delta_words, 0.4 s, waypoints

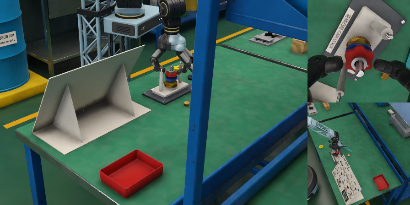R 87 698 1571, 2 100 1, 97 -2 -23, 48, tips 0 -37 158, 30 125 157, 0 34 160, -30 122 159. Base. Camera 1640, 1 47 88, 100 -2 0

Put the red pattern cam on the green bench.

R right 1 down 1 tipaway 0 close 3t500503500i500500500m500497500r500503497 B500500500
